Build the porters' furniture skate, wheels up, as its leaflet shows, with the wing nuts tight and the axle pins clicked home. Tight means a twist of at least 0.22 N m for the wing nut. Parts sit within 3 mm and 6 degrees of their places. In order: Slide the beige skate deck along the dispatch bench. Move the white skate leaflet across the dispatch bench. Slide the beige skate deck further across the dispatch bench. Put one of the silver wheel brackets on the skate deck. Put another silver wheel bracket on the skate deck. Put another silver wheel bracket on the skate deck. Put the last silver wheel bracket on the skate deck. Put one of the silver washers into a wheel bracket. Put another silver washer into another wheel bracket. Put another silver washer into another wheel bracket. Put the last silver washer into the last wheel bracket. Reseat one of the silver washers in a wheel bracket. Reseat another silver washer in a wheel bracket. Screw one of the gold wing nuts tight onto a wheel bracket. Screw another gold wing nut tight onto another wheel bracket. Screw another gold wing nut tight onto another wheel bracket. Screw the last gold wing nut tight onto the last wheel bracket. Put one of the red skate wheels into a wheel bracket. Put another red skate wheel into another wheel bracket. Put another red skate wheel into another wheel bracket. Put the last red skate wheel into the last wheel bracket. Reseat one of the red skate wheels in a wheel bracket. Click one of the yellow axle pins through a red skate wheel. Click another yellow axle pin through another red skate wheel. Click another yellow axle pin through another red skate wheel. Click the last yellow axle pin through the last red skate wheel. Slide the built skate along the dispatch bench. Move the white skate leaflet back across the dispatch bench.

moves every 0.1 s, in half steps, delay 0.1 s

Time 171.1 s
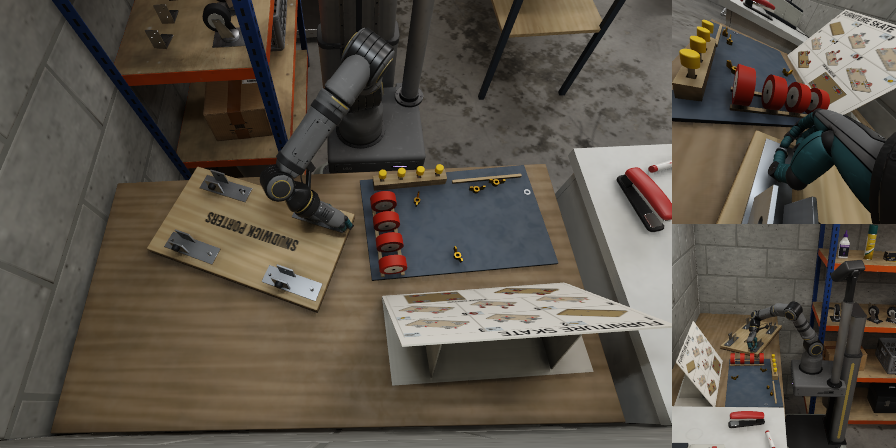C564 R489715355516596522582500442001t515529590i516547590m506537556e506639410

Rt500502499i500498500
Ri500497499
hold
hold
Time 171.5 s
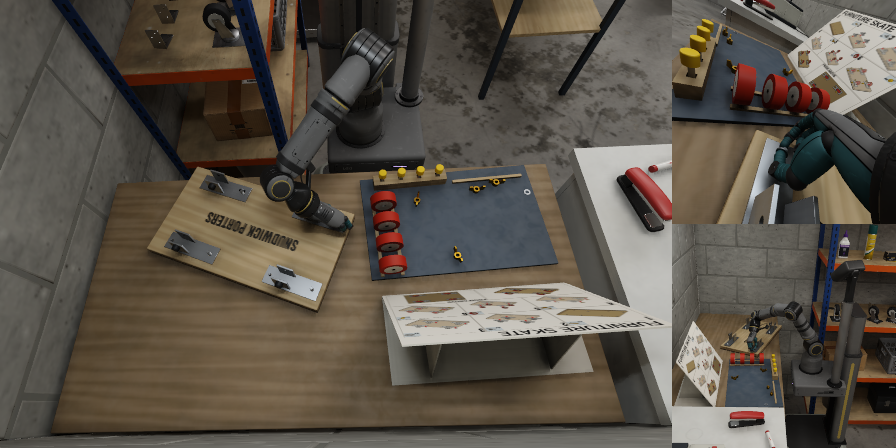C564 R489715355516596522582500442000t515529590i516547591m506537556e506639410

Rt500501500i500499500
Rt500499500i500501500
Rt500498500i500502500
Rt500497500i500502500
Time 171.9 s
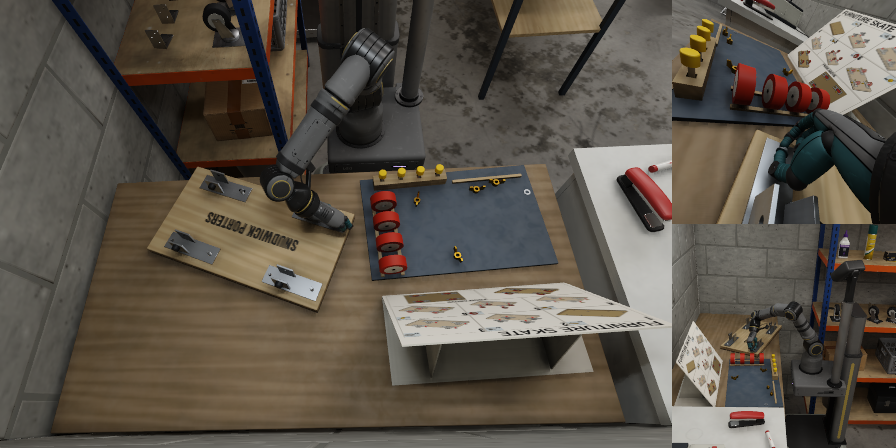C564 R489715355516596522582500442001t515529590i516547591m506537556e506639410

Rt500497500i500503500
R500496500t500494501i499507500m500500501
R503474499t499493501i498509500m500500503
R511448501500502500500t499495500i499507500m500500505
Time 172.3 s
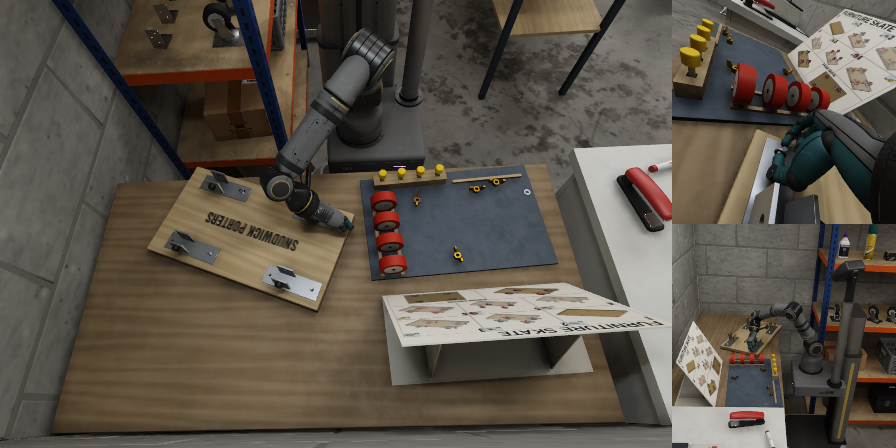C564 R489715355516596522582500442009t515524590i515553591m506537557e506639410

R543428509499512502500t499498500
R582422516495522504500m500500503
R625440525495534506500
R651464531494542508500
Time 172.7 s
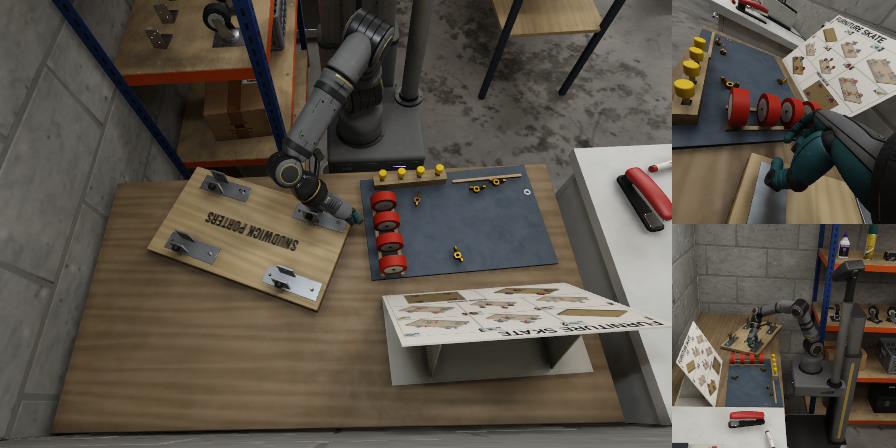C564 R496705356516597520578500437015t514520590i514558591m506537561e507634419

R669486534494546508500
R676494535491546509500
R680494535489548508500
R681492534488548510500
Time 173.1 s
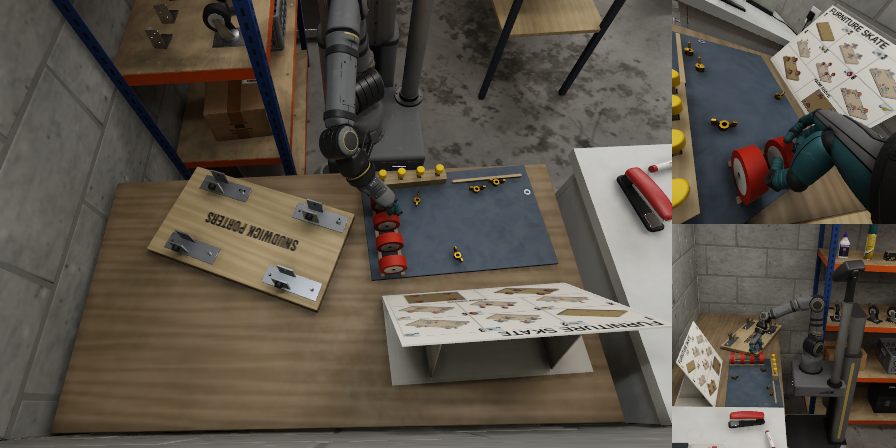C564 R521703361515598515561503421015t514520590i514558591m506537562e497629444

R681494534489550508500
R681496534489550508500
R683498535492550507500
R684500537494548508500
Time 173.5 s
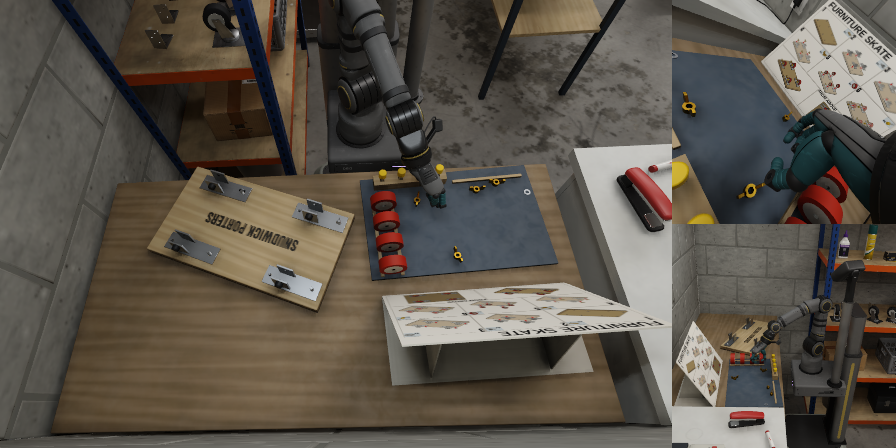C564 R548702366511599507539502408015t514520590i514558591m506537562e497630453

R686500536495548509500
R688500537496548507500
R687496535495550506500
R686494532495550506500e597538350
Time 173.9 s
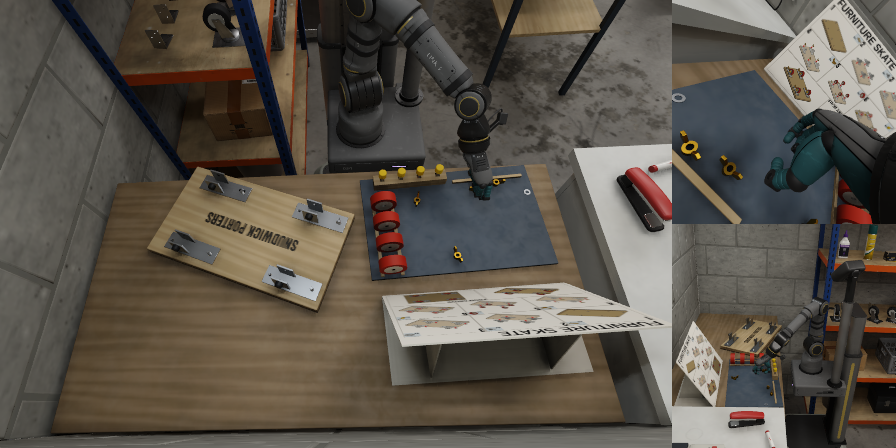C564 R575703371505600504515503401015t514520590i514558591m506537562e508629445

R680508531493550505500
R666530528495546506500
R628564524495536506500
R586584518497524505500
